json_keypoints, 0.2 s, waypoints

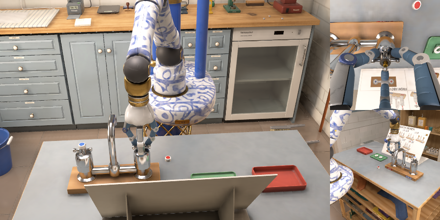R 535 -125 978, 1 0 -100, 51 86 1, 40, tips 0 -20 146, 19 11 147, -37 21 147. Base. Camera 1412 -102 1616, -86 5 -51, 6 100 -1
{"arm": {"points": [533.9, -125.4, 1097.9, 519.9, -151.1, 977.7, 550.8, -99.4, 978.1], "thumb": [0.0, -20.3, 146.4], "index": [18.9, 11.1, 146.8], "middle": [-36.5, 20.9, 146.8]}, "base": [0.0, 0.0, 0.000]}

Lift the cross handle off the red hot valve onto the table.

{"arm": {"points": [535.6, -125.0, 1097.7, 528.3, -139.4, 977.6, 545.6, -110.4, 977.9], "thumb": [0.0, -9.2, 139.8], "index": [3.1, 1.2, 136.8], "middle": [-11.3, 6.4, 138.4]}, "base": [0.0, -0.2, 0.001]}
